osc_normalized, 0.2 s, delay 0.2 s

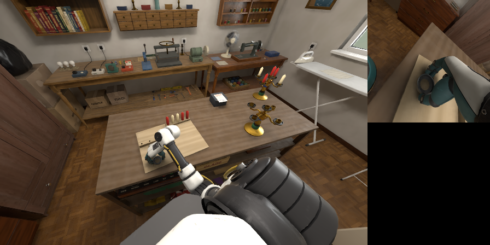R 425 -136 23, 0 0 -100, 34 94 0, 51, tips 15 13 124, 24 78 126, 7 80 125, -10 40 66, -21 39 59. Base. Head -37 46. Camera 56 -52 696, 55 -42 -72, -61 -79 0

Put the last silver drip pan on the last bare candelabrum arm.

[0.000, 0.000, 0.000, 0.000, 0.000, 0.000, 0.35, 0.015, 0.170, -0.050, -0.009, -0.098, -0.022, -0.006, -0.074, -0.024, 0.000, 0.000, -0.018, 0.002, 0.000, -0.016, 0.000, 0.000, 0.000, 0.000, 0.000]
